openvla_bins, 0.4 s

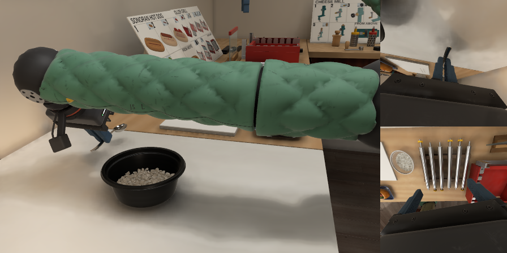R 210 -451 1226, 3 92 38, 9 -38 92, 110. L -185 21 686, 22 49 84, -95 -10 31, 6. Camera 323, -3 -92 -38

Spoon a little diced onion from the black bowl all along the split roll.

129 128 128 128 128 128 255 138 119 59 95 147 157 0
